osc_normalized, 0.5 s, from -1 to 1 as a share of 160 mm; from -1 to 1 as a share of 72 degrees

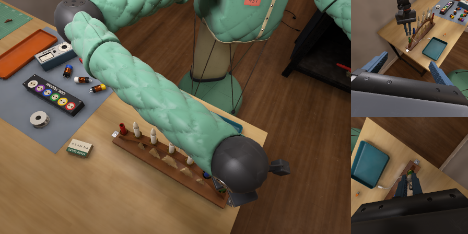R 834 -336 166, -3 26 -97, 99 14 0, 13. L 804 -61 335, 8 -78 -63, -95 13 -28, 110. Camera 916 -524 680, -48 14 -87, 17 98 7

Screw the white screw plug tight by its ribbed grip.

[0.002, -0.005, -0.080, 0.000, 0.000, 0.000, 0.82, 0.000, 0.001, 0.000, 0.000, 0.000, 0.000, -1.00]
